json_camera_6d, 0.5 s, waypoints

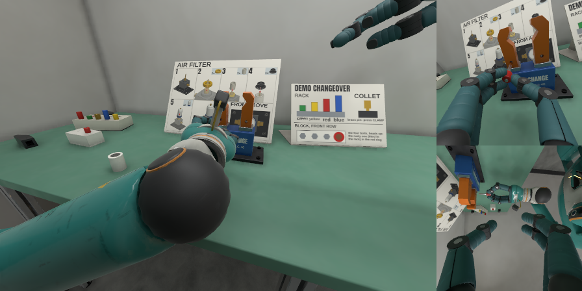R 178 -141 182, -83 46 31, -9 43 -90, 42, tips 0 -30 146, 12 29 147, -12 29 147. L -6 -39 343, 8 -34 94, 94 34 4, 4, tips 0 10 145, 12 -12 146, -12 -10 146. Base. Head 30 26. Camera 216, 0 -90 -43
{"right": {"position": [0.178, -0.141, 0.182], "rotation": [0.549, 0.772, 0.320, -0.088, 0.434, -0.896], "gripper": 0.042, "thumb": [0.000, -0.030, 0.146], "index": [0.012, 0.029, 0.147], "middle": [-0.012, 0.029, 0.147]}, "left": {"position": [-0.006, -0.039, 0.343], "rotation": [0.335, -0.877, -0.344, 0.938, 0.344, 0.038], "gripper": 0.004, "thumb": [0.000, 0.010, 0.145], "index": [0.012, -0.012, 0.146], "middle": [-0.012, -0.010, 0.146]}, "base": [0.000, 0.000, 0.000], "head": [0.525, 0.449]}

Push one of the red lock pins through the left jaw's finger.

{"right": {"position": [0.177, -0.141, 0.182], "rotation": [0.549, 0.772, 0.321, -0.088, 0.434, -0.896], "gripper": 0.042, "thumb": [0.000, -0.030, 0.146], "index": [0.012, 0.029, 0.147], "middle": [-0.012, 0.029, 0.147]}, "left": {"position": [-0.003, -0.046, 0.355], "rotation": [0.345, -0.877, -0.334, 0.934, 0.357, 0.025], "gripper": 0.000, "thumb": [0.000, -0.008, 0.135], "index": [0.012, 0.004, 0.139], "middle": [-0.012, 0.003, 0.140]}, "base": [0.000, 0.000, 0.000], "head": [0.525, 0.448]}
